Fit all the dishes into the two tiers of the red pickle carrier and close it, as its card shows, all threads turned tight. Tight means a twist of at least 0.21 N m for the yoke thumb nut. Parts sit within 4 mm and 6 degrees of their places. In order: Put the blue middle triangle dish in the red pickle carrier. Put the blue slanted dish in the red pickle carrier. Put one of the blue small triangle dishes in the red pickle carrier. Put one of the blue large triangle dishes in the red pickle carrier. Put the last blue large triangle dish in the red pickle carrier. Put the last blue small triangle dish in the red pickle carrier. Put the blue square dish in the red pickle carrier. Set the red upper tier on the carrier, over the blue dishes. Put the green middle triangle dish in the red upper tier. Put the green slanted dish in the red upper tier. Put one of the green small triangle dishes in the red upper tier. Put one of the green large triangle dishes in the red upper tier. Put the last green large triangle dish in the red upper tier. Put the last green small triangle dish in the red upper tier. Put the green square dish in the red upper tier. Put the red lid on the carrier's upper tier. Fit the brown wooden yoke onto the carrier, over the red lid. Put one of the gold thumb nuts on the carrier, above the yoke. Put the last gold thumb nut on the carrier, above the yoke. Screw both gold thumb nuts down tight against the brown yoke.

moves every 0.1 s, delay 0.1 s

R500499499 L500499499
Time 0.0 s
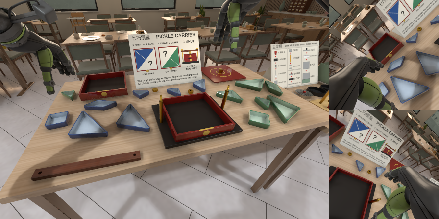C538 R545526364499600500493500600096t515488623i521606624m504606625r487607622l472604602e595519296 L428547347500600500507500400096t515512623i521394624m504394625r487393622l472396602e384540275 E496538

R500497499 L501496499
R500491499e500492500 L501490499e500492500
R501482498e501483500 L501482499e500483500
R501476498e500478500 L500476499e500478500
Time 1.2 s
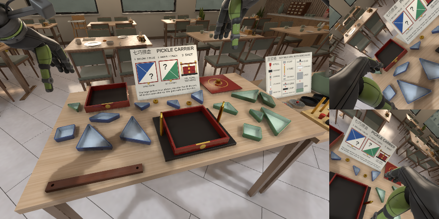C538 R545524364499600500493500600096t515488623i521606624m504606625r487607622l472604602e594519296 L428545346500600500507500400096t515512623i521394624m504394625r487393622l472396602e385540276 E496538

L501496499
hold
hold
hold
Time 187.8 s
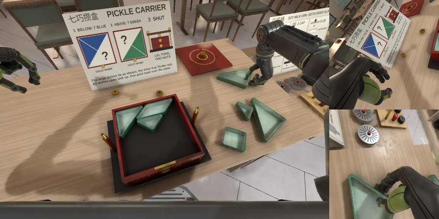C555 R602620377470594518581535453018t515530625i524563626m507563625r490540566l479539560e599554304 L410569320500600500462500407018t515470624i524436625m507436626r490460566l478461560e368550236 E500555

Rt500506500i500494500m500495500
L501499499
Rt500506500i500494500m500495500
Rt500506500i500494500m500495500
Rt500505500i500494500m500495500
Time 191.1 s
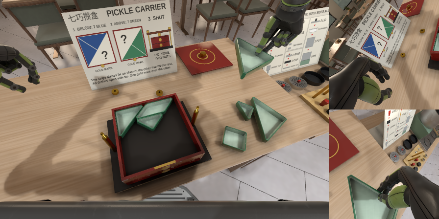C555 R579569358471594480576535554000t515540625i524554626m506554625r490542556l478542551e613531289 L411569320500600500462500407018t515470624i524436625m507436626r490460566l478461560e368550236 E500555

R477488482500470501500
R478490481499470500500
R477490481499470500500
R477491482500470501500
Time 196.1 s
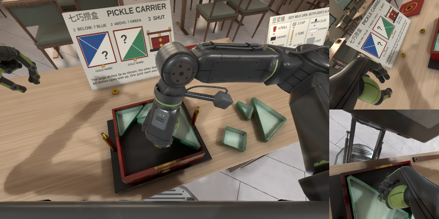C555 R505598295515595528453531417000t514540625i523554626m506554625r490543556l478542551e580553313 L411569320500600500462500407018t515470624i524436625m507436626r490460566l478461560e368550237 E500555

R502511502
R502508504
R502507503
R501505501
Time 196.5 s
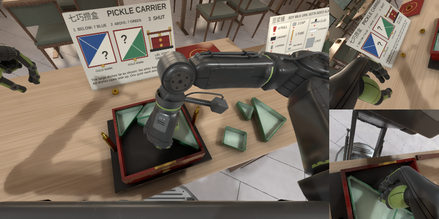C555 R505603296515595528453531418000t514540625i523554626m506554625r490543556l478542551e580557313 L411569320500600500462500407018t515470624i524436625m507436626r490460566l478461560e368550237 E500555

R501504500
hold
hold
hold
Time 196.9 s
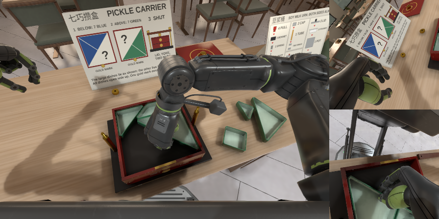C555 R505604297515595528453531418000t514540625i523554626m506554625r490543556l478542551e581558313 L411569320500600500462500407018t515470624i524436625m507436626r490460566l478461560e368550237 E500555

R501499500t502517494i499492497m499492496
Rt501506498i500497499m500497499
R501499499t500499500i500501500m500501500
Rt500497500i499503500m500503500
Rt500496500i499505500m500505500
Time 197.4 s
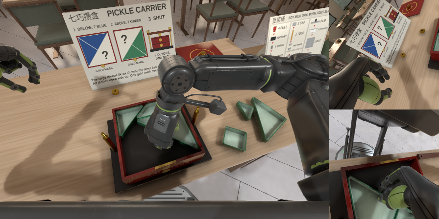C555 R505604297514595528453531418001t514538625i524554626m506555625r490543556l478542551e581558313 L411569320500600500462500407018t515470624i524436625m507436626r490460566l478461560e368550237 E500555

Rt500491499i500509500m500510500r500499502l500498504
Rt501493499i500507500m500506500r500498506l500499503
Rt501496500r500499504l501498506
Rl501500503
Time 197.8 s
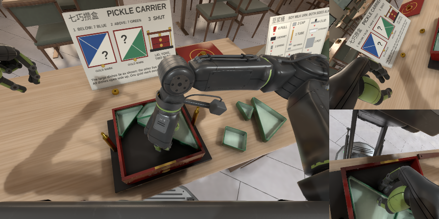C555 R505604297515595528453532418017t514531624i524562626m506564625r490542559l478540553e581558313 L411569320500600500462500407018t515470624i524436625m507436626r490460566l478461560e368550237 E500555

Rr500500502l500500503
R501498499l500500502
R502488500500501501500r500500502
R504476500499503501500r500500502e504484500
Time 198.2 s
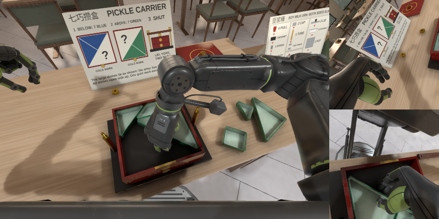C555 R505604297515595528453532418019t515530625i523564626m506564625r490541562l478540557e581558313 L411569320500600500462500407018t515470624i524436625m507436626r490460566l478461560e368550237 E500555

R509468502499507501500r500500502l501500501
R514465503499511501500
R521467505498516501500r500499501
R527470507498521501500r500499501l500499501
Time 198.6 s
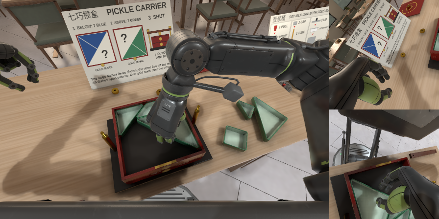C555 R509591298516595525444530422019t515530625i523564626m506563625r490541565l479540559e586549311 L411568320500600500462500407018t515470624i524436625m507436626r490460566l478461560e368550237 E500555

R531474508498525502500
R534478509497527503500r500500501
R536481509497528504500
R537484509498528503500e542494466
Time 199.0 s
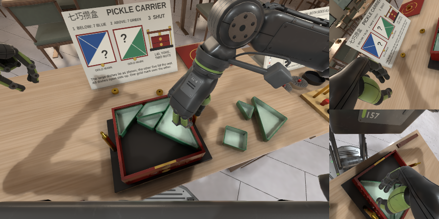C555 R522579301520597515419525446019t515530625i523564626m506563625r490540566l478539560e602545302 L411568320500600500462500407018t515470624i524436625m507436626r490460566l478461560e368550237 E500555

R539487510499528503500
R538489510499528504500
R539491510499528504500
R540492510500528504500
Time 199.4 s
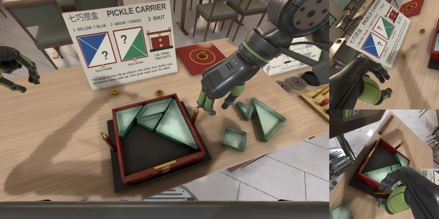C555 R538575305518598504403518485019t515530625i523564626m506563625r490540566l478539560e620545286 L411569320500600500462500407018t515470624i524436625m507436626r490460566l478461560e368550237 E500555

R540493510500528503500
R540494510501528503500
R540494510501528504500
R541495510501528504500
